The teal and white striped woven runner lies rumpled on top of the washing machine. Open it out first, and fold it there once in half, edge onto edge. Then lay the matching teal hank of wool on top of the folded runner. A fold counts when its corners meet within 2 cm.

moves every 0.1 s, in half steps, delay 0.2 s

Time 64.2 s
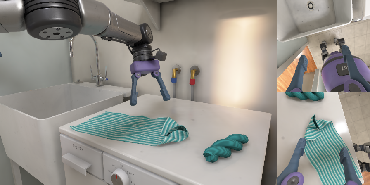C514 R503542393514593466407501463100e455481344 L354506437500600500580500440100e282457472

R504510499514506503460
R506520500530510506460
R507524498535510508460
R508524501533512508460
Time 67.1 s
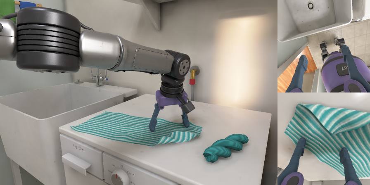C514 R518565396500597525401504485100e458497331 L354506437500600500580500440100e282457472

R515440499497494497500
R511448498493484495500
R504466495489476494500
R499482491488472492500
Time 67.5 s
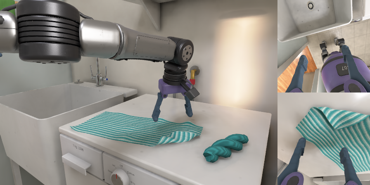C514 R521554396501597523402505482100e458493333 L354506437500600500580500440100e282457472

R495490490486470491500
R493490489486470491500
R493488489486470491500
R494488487486470491500
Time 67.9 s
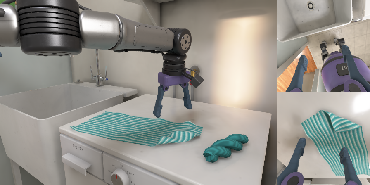C514 R521550394503599514409508460100e458490335 L354506437500600500580500440100e282457472

R495490490486470491500
R494490492486470491500
R494490492488470492500
R495488490488470492500
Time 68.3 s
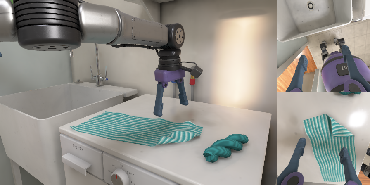C514 R519548391508600505421509439100e458487333 L354506437500600500580500440100e282457472

R496488488486470493500
R495488490486470493500
R494490492486470491500
R493490489486470491500e501484485
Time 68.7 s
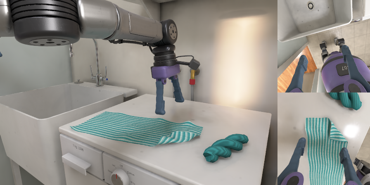C514 R518545389513599498436507424100e458485330 L354506437500600500580500440100e282457472

R495488490486470491500e499482485
R496488492488472492500
R498494495493484495500
R499498497498494499500
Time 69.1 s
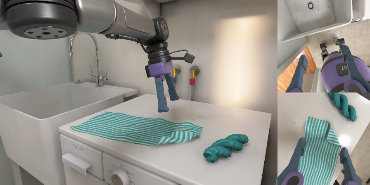C514 R517542387523597491459501409100e458482327 L354506437500600500580500440100e282457472

hold
hold
R497508503499488496460
R492516504498472493460
